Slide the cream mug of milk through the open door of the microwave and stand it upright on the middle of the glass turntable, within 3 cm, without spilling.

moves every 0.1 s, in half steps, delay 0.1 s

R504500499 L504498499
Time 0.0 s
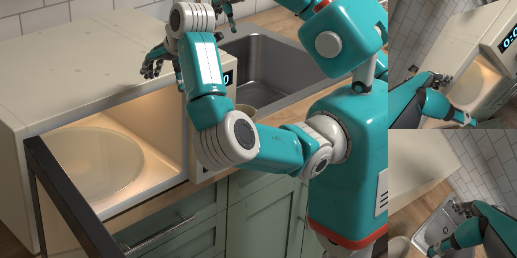C531 R515634587500600500435500576064t510492581i514569582m503570583r492570580l481569568e574626572 L488630510500600500565500424064t510508581i514431582m503430583r492430580l481431568e514631460

Lt500501500i500498500
Lt500505498i500493497m500496498r500498499
R506500498 Lt500511494i500488493m500490494r500493496l500496498
Lt499514491i500482488m500487492r500487492l499492494
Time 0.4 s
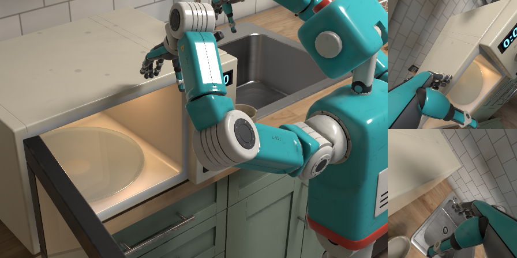C531 R515634587500600500435500576064t510492581i514569582m503570583r492570580l481569568e574626572 L488630510500600500565500424064t510510580i514427581m503428582r492429580l481431568e514631460

Lt500512490i500488491m500488492r500486491l498488489
Li500491492m500490493r500491494l498488489
Li500495495r500494495
Li500496496
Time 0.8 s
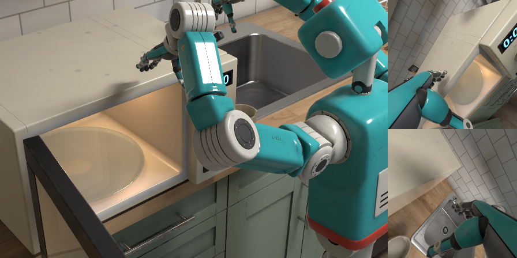C531 R515634587500600500435500576064t510492581i514569582m503570583r492570580l481569568e574626572 L488630510500600500565500424064t510524570i514414573m503414572r492415571l480420558e514631460

Ll500498497
Li500498497r500499499
Li500498497
hold
L506500501502502499500
L509500503505504497500
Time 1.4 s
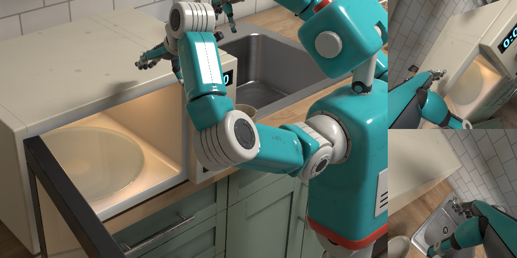C531 R515634587500600500435500576064t510492581i514569582m503570583r492570580l481569568e574626572 L488630510500600500565500424064t510524570i513413572m503412571r492412568l480418556e514631460

L513502505508508494500
L518502509515514490500
L525502512519520485500
L527504511522522483500
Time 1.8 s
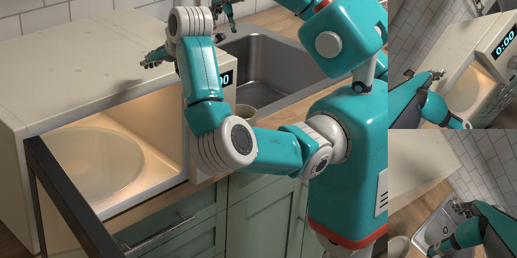C531 R515634587500600500435500576064t510492581i514569582m503570583r492570580l481569568e574626572 L491630512507599508559503419064t510524570i513412571m503412571r492412568l480418555e513633460

L527510508524524482500
L527514501523524480500
L523518494520524479500
L519524489519524478500
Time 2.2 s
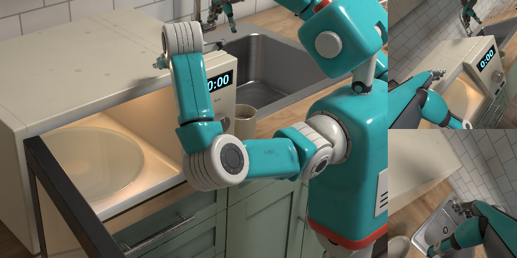C531 R515634587500600500435500576064t510492581i514569582m503570583r492570580l481569568e574626572 L496633513523595521545509411064t510524569i514412571m503412571r492412568l480418555e510640459

L518532488519524475500
L515542487519524475500
L513552487518524476500
L512560489516522474500
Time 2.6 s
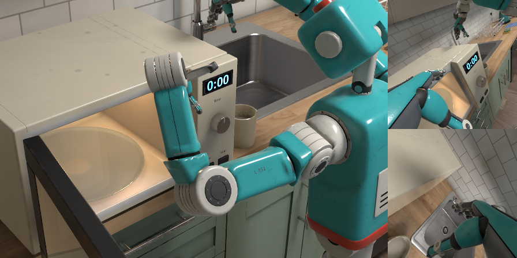C531 R515634587500600500435500576064t510492581i514569582m503570583r492570580l481569568e574626572 L499640511544585529531516406064t510524569i514411571m503412571r492412568l480417555e506655460

L513566491517520472500
L516574492517518472500e520594518
L520580491519518470500e537586501
L527584494519514470500e552582494
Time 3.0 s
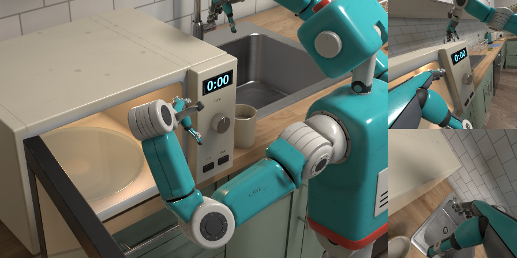C531 R515634587500600500435501576064t510492581i514569582m503570583r492570580l481569568e574626572 L502655509564570531521523405064t510524569i514411570m503412571r492412568l480417555e507675465

L536584500520510469500e560582503
L543582510520508469500e569580513
L551580521520504469500e578568508
L556576530520500469500e585558505
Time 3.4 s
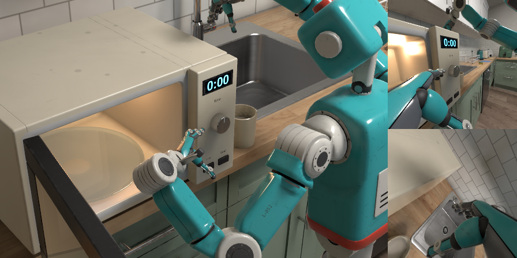C531 R516634587500600500435500576064t510492581i514569582m503570583r492570580l481569568e574626572 L510672510580548535521533408064t510524569i514411570m503412571r492412568l480417555e520693466

L562570535522496468500e591552516
L565562538522492468500
L565554543520490469500
L566548545519488470500e590516519
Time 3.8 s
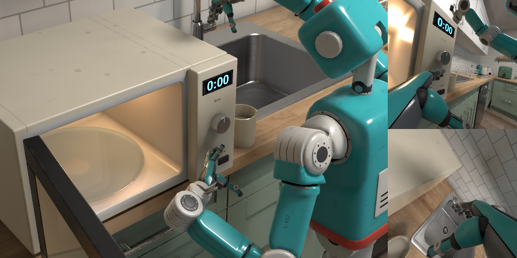C531 R516634587500600500435500576064t510492581i514569582m503570583r492570580l481569568e574626572 L523686518587522544533541415064t510524569i514411570m503412571r492412568l480417555e540705469

L566542547519488470500e580500501
L562536550516484470500e570492496
L558528550513482469500e562490502
L552522552510482469500e552492506
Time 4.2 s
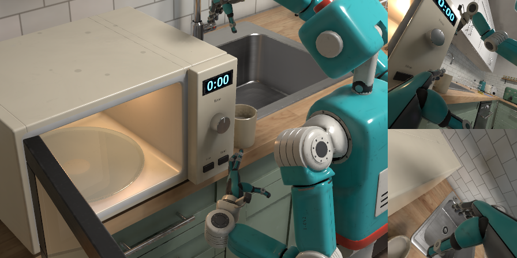C531 R516634587500600500435501576064t510492581i514569582m503570583r492570580l481569568e573626572 L536694529584496554551542425064t510524569i514411570m503412571r492412568l480417555e559706470

L544516555508482468500e538492506
L531508556500480468500e525494505
L519500557493480468500e513498505
L508494558490480471500e499504506
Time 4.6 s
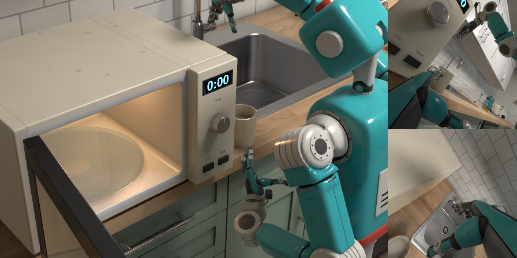C531 R516634587500600500435500576064t510492581i514569582m503570583r492570580l481569568e573626572 L543696541572476565569530434064t510524569i514411570m503412571r492412568l480417555e568704471

L502492557488482475500e486506505
L496490551487482480500e476510504
L491490544487482485500e470512506
L490490538487484487500e466512506
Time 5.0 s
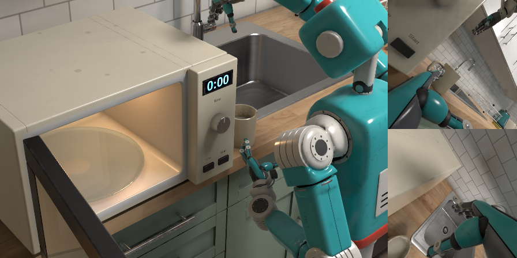C531 R516634587500600500435500576064t510492581i514569582m503570583r492570580l481569568e573626572 L543695553558471576581511443064t510524569i514411570m503412571r492412568l480417555e566705472

L492490534484484491500
L492484532486484493500
L493484526487482495500e356500498
L492490520486480497500e375494515
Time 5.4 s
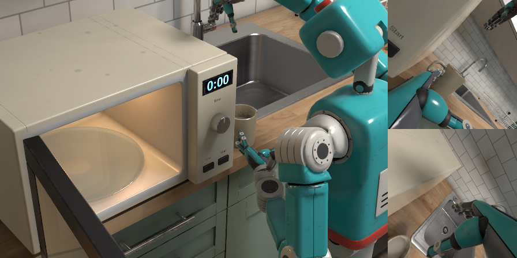C531 R516634587500600500435500576064t510492581i514569582m503570583r492570580l481569568e573626572 L540692561547475585587501451064t510524569i514411570m503412571r492412568l480417555e554707472

L492500520480478499500e425496529
L496498519478476500500
L498498518478474503500
L496500515479472505500
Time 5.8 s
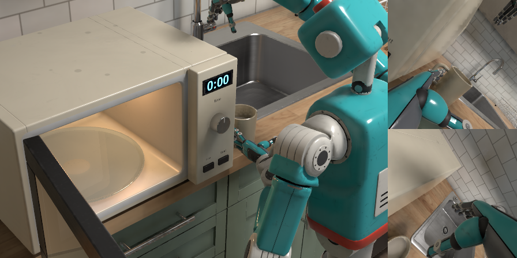C531 R515634587500600500435500576064t510492581i514569582m503570583r492570580l481569568e573626572 L538692566532487594594494467064t510524569i514411570m503412571r492412568l480417555e536707476

L491502511479468505500
L486506507480466506500
L483510504482468510500
L485512503485470510500
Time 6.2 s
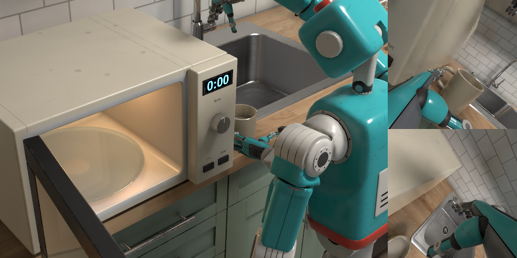C531 R516634587500600500435500576064t510492581i514569582m503570583r492570580l481569568e573626572 L535693568510503599599495490064t510524569i514411570m503412571r492412568l480417555e539709483

L487510502490472507500
L490508500493480504500
L494506499495488503500
hold
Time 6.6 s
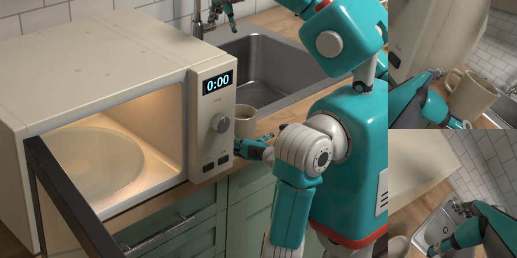C531 R516634587500600500435500576064t510492581i514569582m503570583r492570580l481569568e573626572 L532695569493510599600500507064t510524569i514411570m503412571r492412568l480417555e544711487

hold
hold
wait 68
L503500505500496500500
L503502515500492500500e502502528
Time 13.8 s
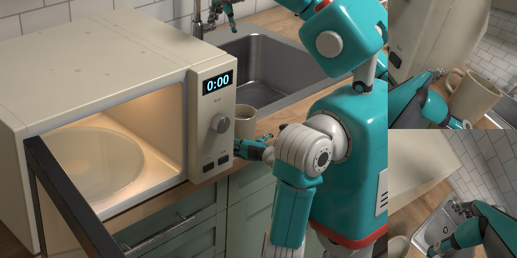C531 R516634587500600500435500576064t510492581i514569582m503570583r492570580l481569568e573626572 L531696569491511599600500509064t510524569i514411570m503412571r492412568l480417555e545711487

L503504529500486500500e500502546
L504506541500482500500e510500558
L501506545500480500500e518496563
L500504543500482500500e511492563
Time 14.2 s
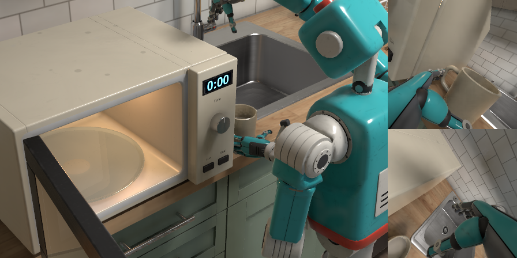C531 R516634587500600500435500576064t510492581i514569582m503570583r492570580l481569568e573626572 L531697574482511598598500518064t510524569i514411570m503412571r492412568l480417555e546711496

L499500537500484500500i500500498e501490555
L499498530500488500500i500500499e497490546
L497498521500492500500i500500498e494490533
L499498513i501499498e491492523
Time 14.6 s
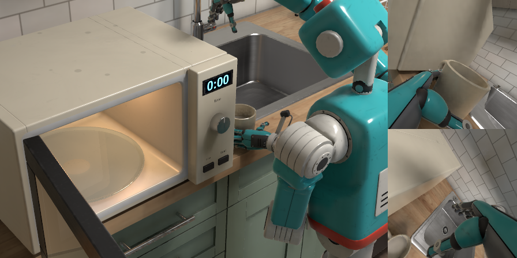C531 R516634587500600500435500576064t510492581i514569582m503570583r492570580l481569568e573626572 L530697583471511595596500530064t510524569i513412571m503412571r492412568l480417555e548709507

L501498504501498502500i501499497
Li501498496
L502498499500500500500i501499497
Li500501500
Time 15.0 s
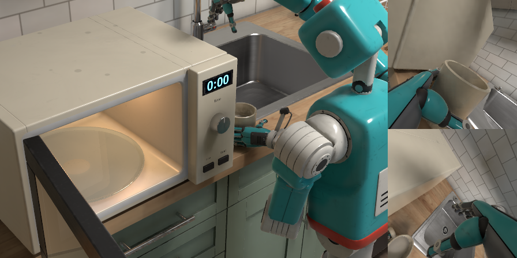C531 R516634587500600500435501576064t510492581i514569582m503570583r492570580l481569568e574626572 L530697585468510594595500532064t510524569i514411569m503412571r492412568l480417555e547709509

hold
hold
Li500501501
L501500497
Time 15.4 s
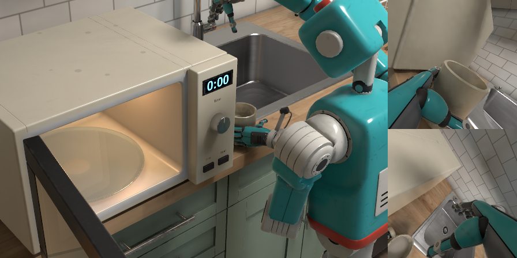C531 R516634587500600500435500576064t510492581i514569582m503570583r492570580l481569568e574626572 L530697585469510594595500532064t510524569i514412569m503412571r492412568l480417555e547709509

hold
hold
L501498497t496498503m500505506r499505506
Lt491489508m500509507r499509508
Lt493483510m500512507r499513508
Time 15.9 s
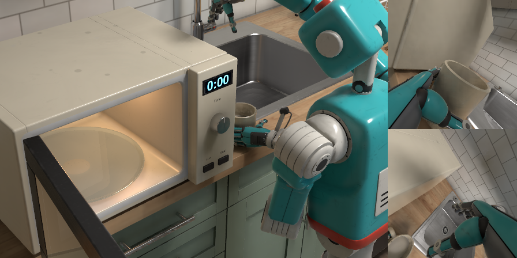C531 R516634587500600500435500576064t510492581i514569582m503570583r492570580l481569568e574626572 L530697585469510594595500532064t509524570i514413570m503412572r492412569l480417555e547709509

Lt497478509m500515506r498497500
Lt502474506m500514505r500503503
Lt505468503m500505504r501513504
Lt505464501m500516503r501517506
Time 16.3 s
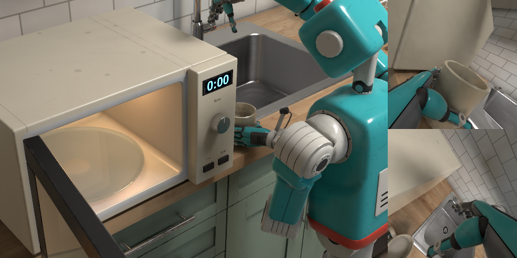C531 R516634587500600500435500576064t510492581i514569582m503570583r492570580l481569568e574626572 L530697585469510594595500532064t503507580i514413570m502422579r491417575l480417555e547709509

Lt504469501m500521503
Lt500476500m500523503r501516506
Lt499477500
Lm501522503
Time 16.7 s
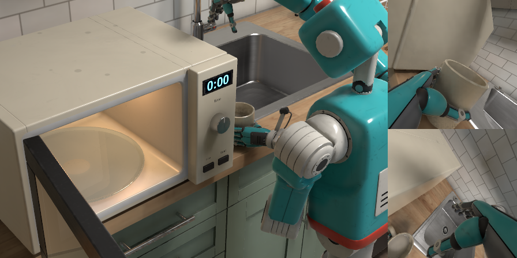C531 R516634587500600500435501576064t510492581i514569582m503570583r492570580l481569568e573626572 L530697585469511594595500532064t506498582i514413570m502421580r491421577l480417555e547709509

Lt499475499
hold
L502492496
L504482495e490498507
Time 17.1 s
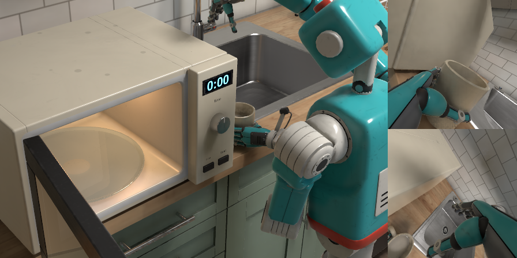C531 R516634587500600500435500576064t510492581i514569582m503570583r492570580l481569568e573626572 L530697584468511594595500532064t504499582i514413570m503422580r491421577l480417555e547709509

L509472492e482496510
L513468487e481494511
L509476489e488494508
Le494496506
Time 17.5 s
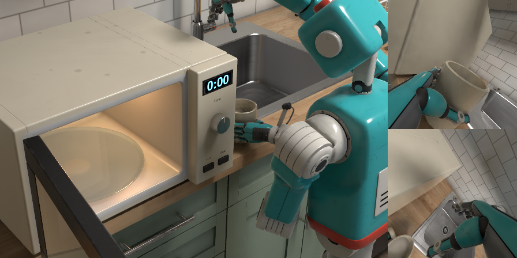C531 R516634587500600500435501576064t510492581i514569582m503570583r492570580l481569568e574626572 L531693583469511594595500532064t503499582i514413570m502422580r490422578l480417555e544708510

hold
hold
L502496496500504500500
L503492493500510500500
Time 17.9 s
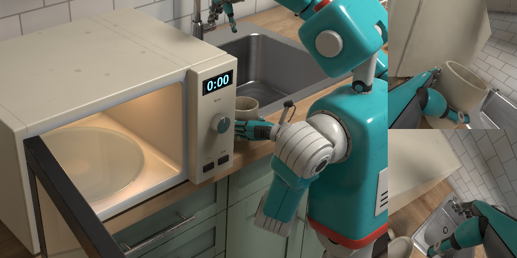C531 R516634587500600500435501576064t510492581i514569582m503570583r492570580l481569568e574626572 L532692583469511594595500532064t503499582i514413570m502422580r490422578l480417555e544708510

L508488490501516502500
L517486489501522502500
L534490489498530501500
L548492489500536500500
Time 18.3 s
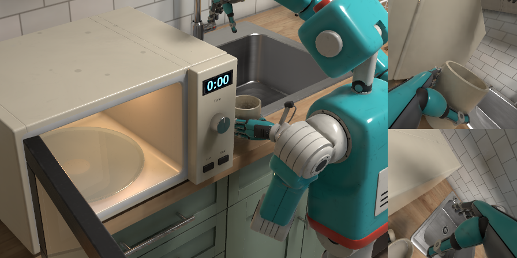C531 R516634587500600500435500576064t510492581i514569582m503570583r492570580l481569568e574626572 L533690581479510597598500521064t503499582i514413570m502422580r490422578l480417555e542708507

L557494488500538500500
L556498486500538500500
L552500484500538500500
L550500481500540500500
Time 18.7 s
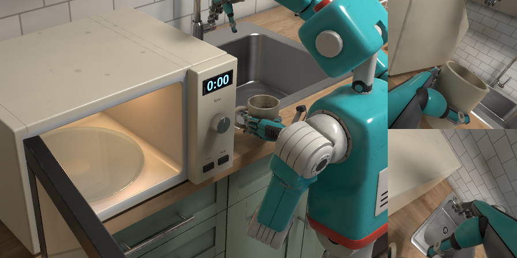C531 R516634587500600500435500576064t510492581i514569582m503570583r492570580l481569568e574626572 L545689579506511599600500494064t503500582i514413570m502422580r490422578l480417555e540709502

L546502479500540500500
L540504478501540502500
L535506474501540502500
L530508470501538502500
